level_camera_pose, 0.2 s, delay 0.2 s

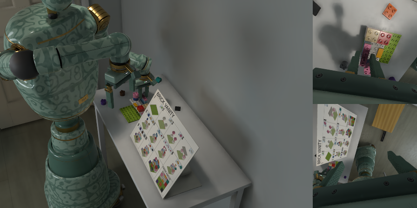R -111 790 1004, 0 100 0, -56 0 -83, 110. L -51 1196 1528, -1 100 0, -89 -1 -46, 25. Base. Camera 1302, 1 63 77, 100 -2 0
R472697501500600500444500417110 L487799632499600500411499454025 B500500500

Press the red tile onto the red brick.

L484790644500600500427500431050
